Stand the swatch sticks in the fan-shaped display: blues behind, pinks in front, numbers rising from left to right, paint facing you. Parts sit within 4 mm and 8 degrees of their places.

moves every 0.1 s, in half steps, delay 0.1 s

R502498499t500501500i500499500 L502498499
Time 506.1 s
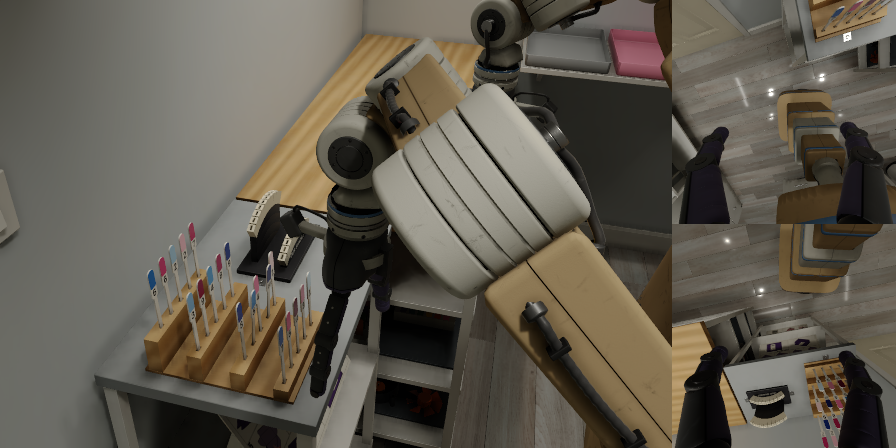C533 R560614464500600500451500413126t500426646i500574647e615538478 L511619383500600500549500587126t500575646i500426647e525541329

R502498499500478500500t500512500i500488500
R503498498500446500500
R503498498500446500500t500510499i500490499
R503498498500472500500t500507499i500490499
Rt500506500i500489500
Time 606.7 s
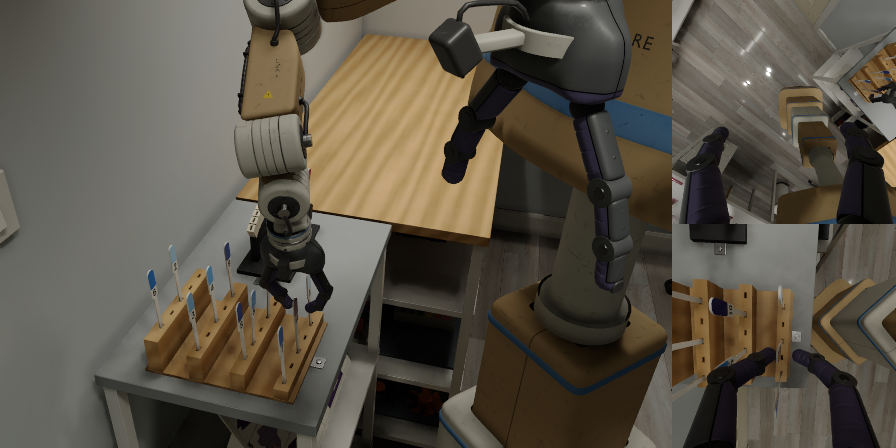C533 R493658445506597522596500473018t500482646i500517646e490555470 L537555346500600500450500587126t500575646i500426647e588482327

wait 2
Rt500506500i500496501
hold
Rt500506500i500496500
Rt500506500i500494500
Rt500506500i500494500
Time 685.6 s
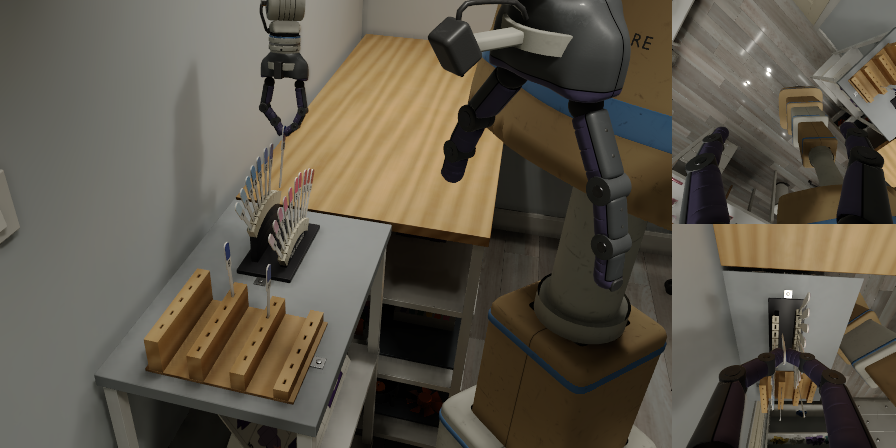C533 R482632546498598481596497474000t500494645i500507646e530534557 L537555346500600500450500587126t500575646i500426647e588483327

R503496495
hold
hold
R492498502500498500500
R482500503
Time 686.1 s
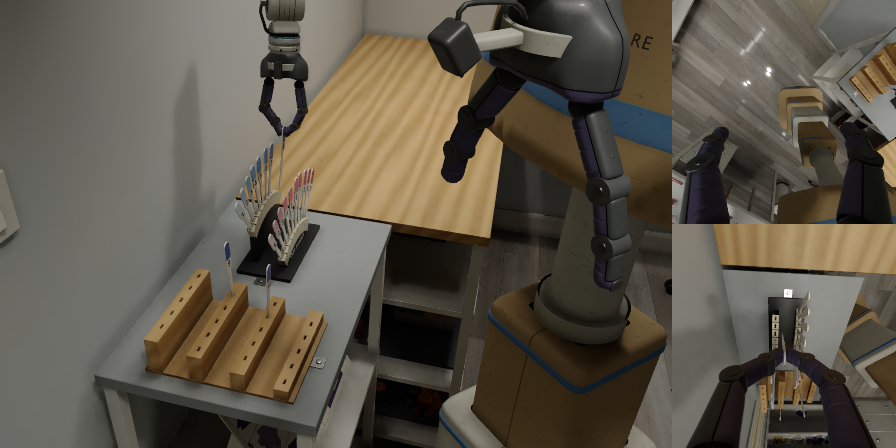C533 R482632545498598481597497474000t500494645i500507646e530534557 L537555346500600500450500587126t500575646i500426647e588483327

R484502502
R490502501500500500500
R498502499
R501502498
R503504497
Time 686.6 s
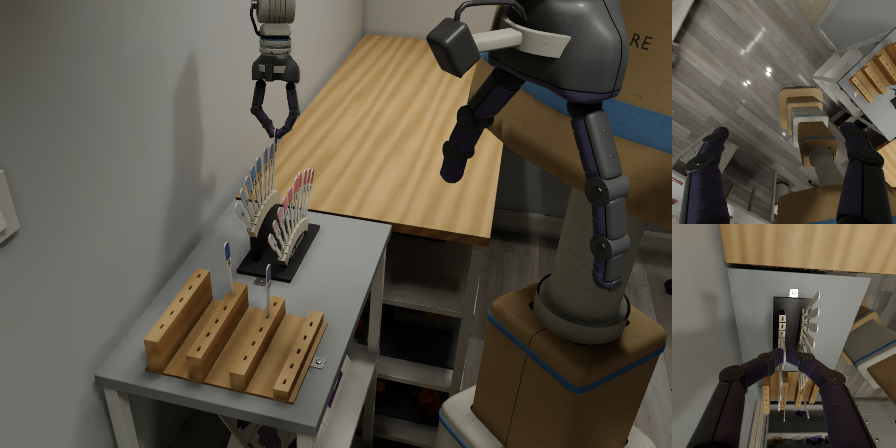C533 R478634546499598481597497475000t500494645i500507646e525534555 L537555346500600500451500587126t500575646i500426647e588483327

R501504498
R501506496
R503506495
R503504497
hold
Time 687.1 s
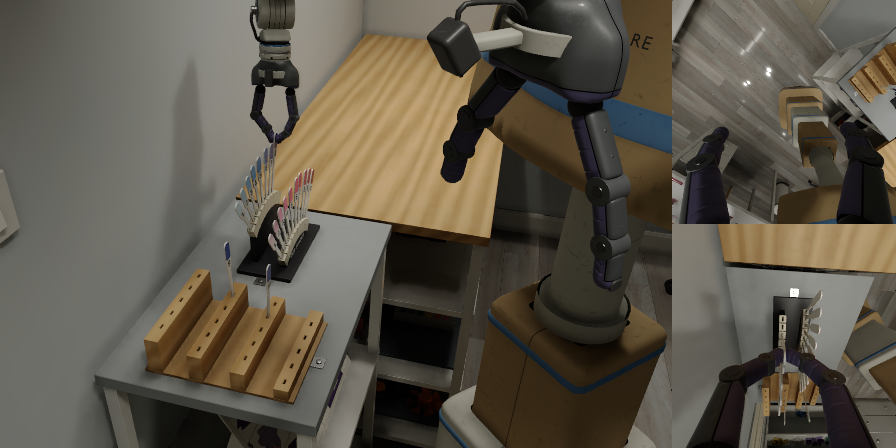C533 R478636545499598481597497475000t500494645i500507646e524535555 L537555346500600500450500587126t500575646i500426647e588483327

hold
hold
R503506495
R502514491
R502516493
R500512494t500511495i500482491
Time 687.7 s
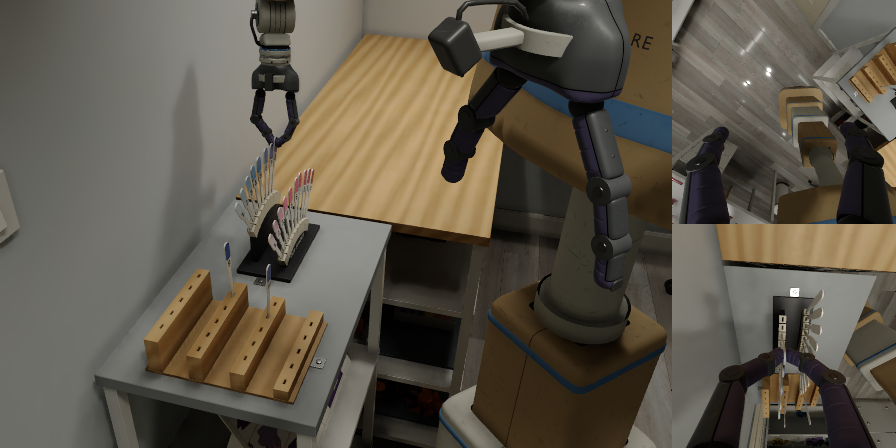C533 R477638544498598481597497475000t500494645i500507646e523535554 L537555346500600500450500587126t500575646i500426647e588483327

R503506497t500504498i500494497
R503500497t500499500i500501500
Rt500497500i500503500
Rt500495500i500505500
Rt500493500i500506500
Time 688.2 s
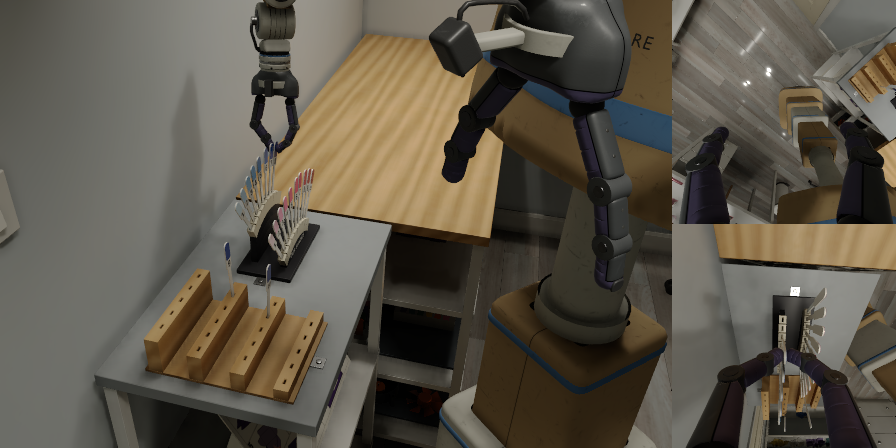C533 R477640544498598481597497475001t500492646i500509646e521535553 L537555346500600500451500587126t500575646i500426647e588483327

Ri500504500
hold
R504492501t500496500i500504500
R505476505
R504460507
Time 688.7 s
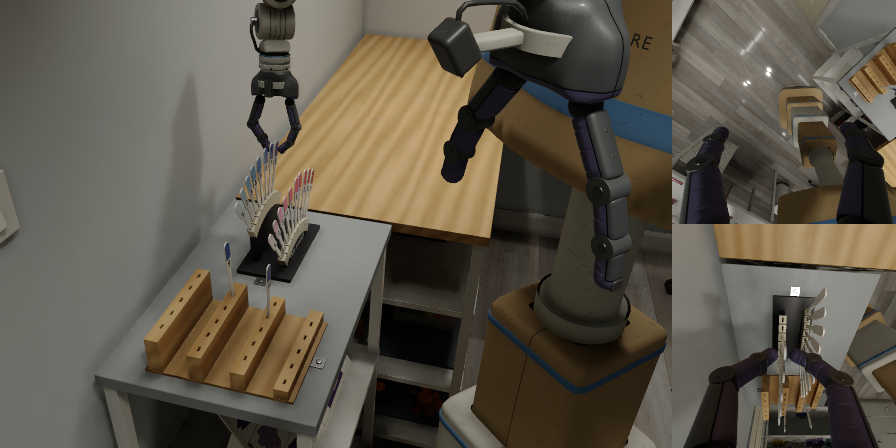C533 R477640544498598481597497475014t500484646i500515646e521535553 L537555346500600500450500587126t500575646i500426647e588483327

R499456490502500499500
R495458466504500499500
R486468433508500498500
R477478407512500497500
R473488395515500496500
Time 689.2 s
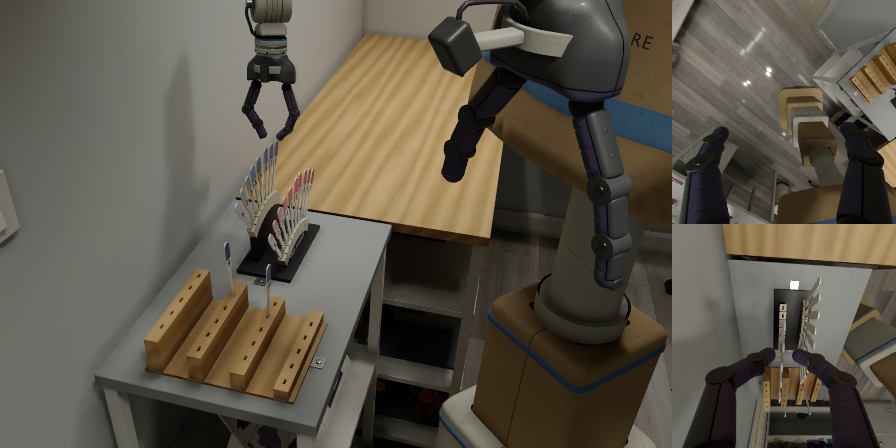C533 R475630535499599486597497475019t500482646i500517646e520534553 L537555346500600500450500587126t500575646i500426647e588483327

R476496390518500497500
R481506391518500497500
R485512392518502497500
R487516392518502497500
R490518389516500498500
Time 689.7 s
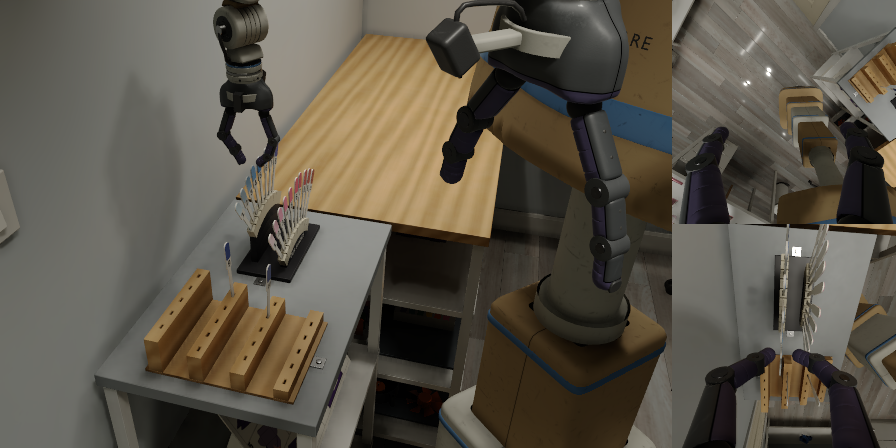C533 R469632509502600500596498474019t500482646i500517646e503534539 L537555346500600500451500587126t500575646i500426647e588483327

R491520392516500498500
R490524395514500498500e440520371
R489528399510500499500e457520375
R491530407508500500500
R495538431
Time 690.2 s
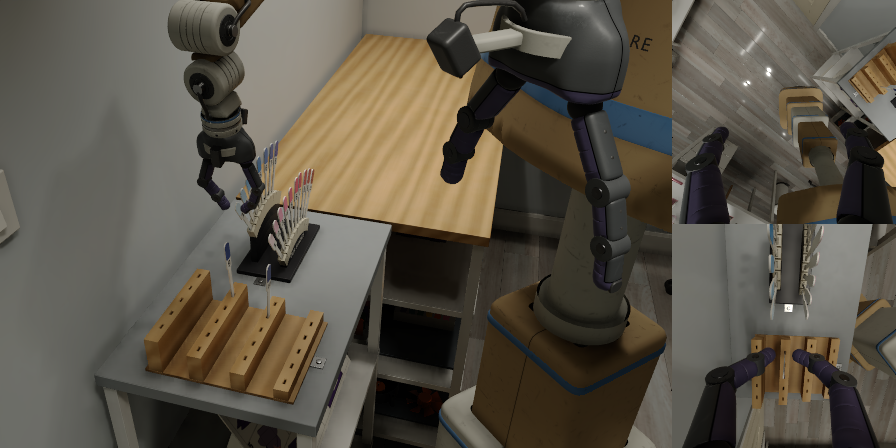C533 R465639481504599514596500473019t500482646i500517646e486539508 L537555346500600500450500587126t500575646i500426647e588482327

R500542461
R502540483500500500500
R503532497
R502516501
hold
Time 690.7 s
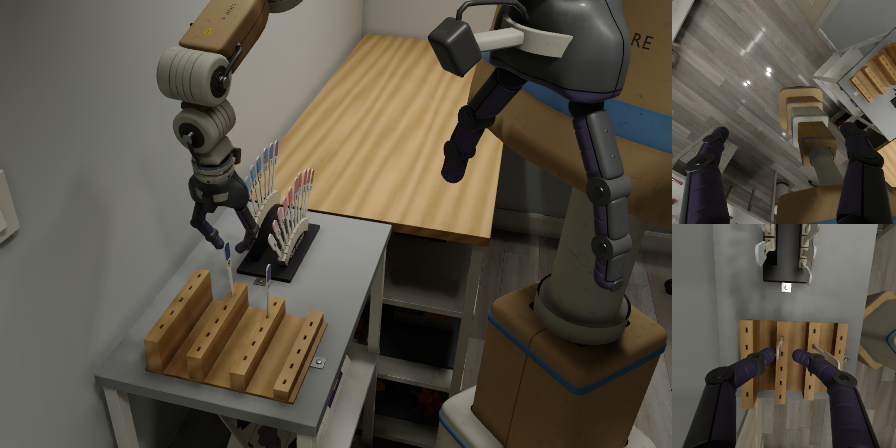C533 R464650471505598517596500473019t500482646i500517646e485547493 L537555346500600500451500587126t500575646i500426647e588482327

hold
hold
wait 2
R504496501
hold
hold
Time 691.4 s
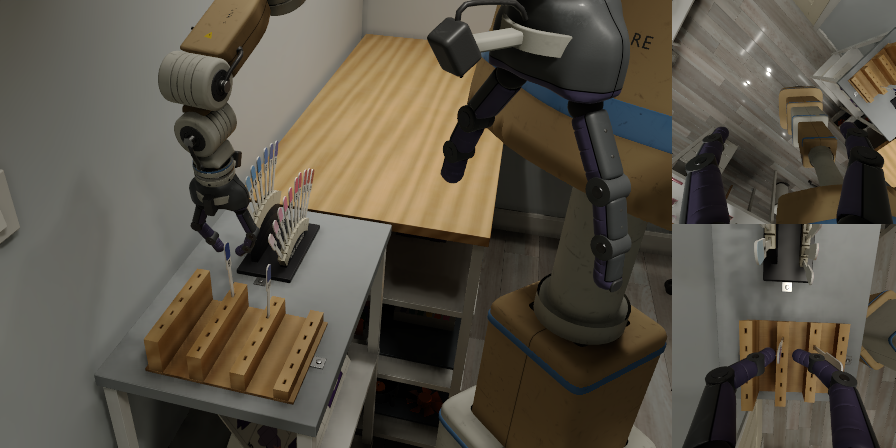C533 R464650471505598517596500473019t500482646i500517646e485547493 L537555346500600500450500587126t500575646i500426647e588482327

hold
Rt500504500i500496500
hold
Rt500504500i500496500
Rt500504500i500496500
Rt500504500i500496500
Rt500504500i500496500
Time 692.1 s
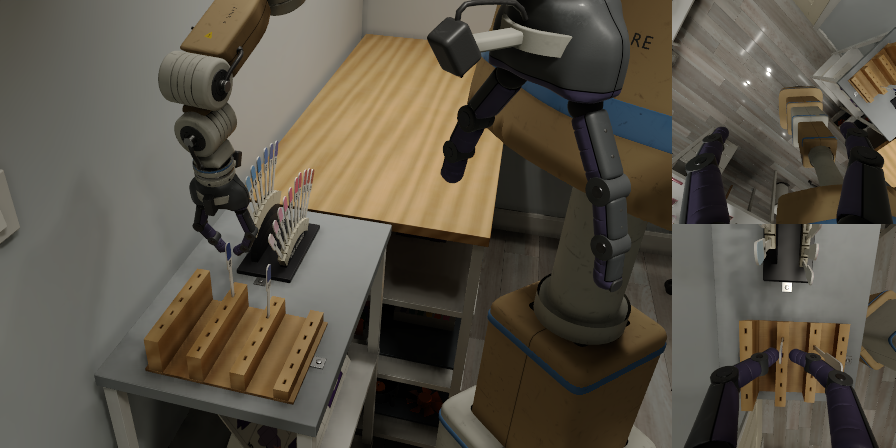C533 R464650471505598517596500473008t500488646i500512646e485547493 L537555346500600500450500587126t500575646i500426647e588482327

Rt500504500i500496500
Rt500504500i500496500
Rt500504500i500496500
Rt500501500i500497499
Rt500507496i500488494
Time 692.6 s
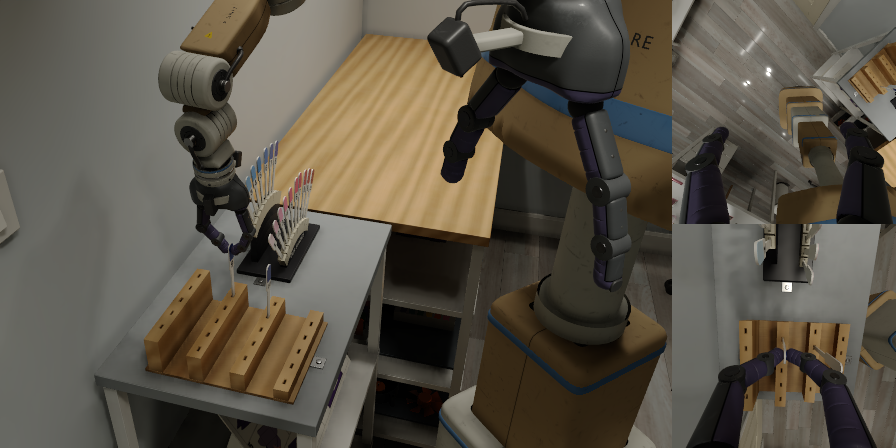C533 R464650471505598517596500473000t500492646i500508647e485547493 L537555346500600500450500587126t500575646i500426647e588482327

Rt500512493i500480489
R504486501t500514492i500478488
R504468501t500514493
R503454503
R506446507
